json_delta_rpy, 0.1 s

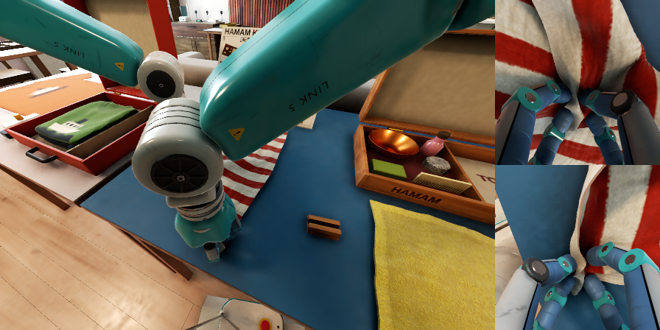R 263 87 13, -1 1 -100, 36 -93 -1, 13, tips 0 -9 124, 20 0 123, 0 17 123, -12 0 123. L 440 199 14, 0 1 -100, -76 65 0, 13, tips 0 12 124, 16 0 124, 0 -14 124, -20 0 124. Base. Head 8 45. Camera 156 11 321, 70 10 -71, 14 -99 0

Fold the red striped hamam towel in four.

{"right": {"grip": 0.02, "thumb": {"thumb_x": 0.0, "thumb_y": 1.1, "thumb_z": 0.1}, "index": {"index_x": -1.1, "index_y": 0.0, "index_z": 0.3}, "middle": {"middle_x": 0.0, "middle_y": -1.4, "middle_z": 0.2}, "ring": {"ring_x": 1.2, "ring_y": 0.0, "ring_z": 0.1}}, "left": {"grip": 0.01, "thumb": {"thumb_x": 0.0, "thumb_y": -2.4, "thumb_z": -0.7}, "index": {"index_x": -1.3, "index_y": 0.0, "index_z": 0.1}, "middle": {"middle_x": 0.0, "middle_y": 2.3, "middle_z": -0.7}}}
